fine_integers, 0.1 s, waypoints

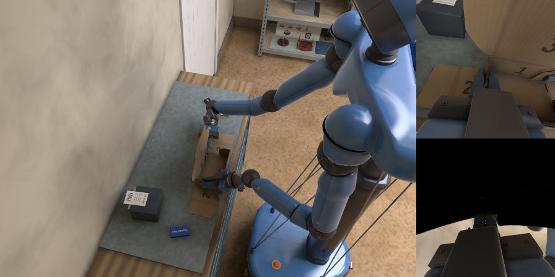R 534 -88 45, -8 93 -35, -100 -9 -2, 7. L 492 88 56, 86 0 -52, 0 -100 0, 14. Base. Camera 280 836 1336, 16 -60 -78, -97 -26 0
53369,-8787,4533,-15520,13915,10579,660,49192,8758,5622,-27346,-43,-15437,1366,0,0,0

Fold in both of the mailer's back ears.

53075,-8633,3940,-15571,13921,10679,0,49229,8730,5453,-27334,-86,-15406,0,-71,-49,-5
